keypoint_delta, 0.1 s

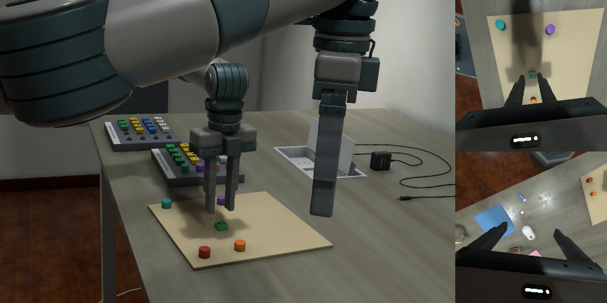R 134 252 670, 0 100 0, 21 0 98, 128. L 8 474 1105, 0 100 1, 88 0 48, 34. Base. Camera 534, 2 31 95, 100 -5 0

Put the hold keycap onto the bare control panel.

R500500501500500499500500499 L502512497501501500501501500
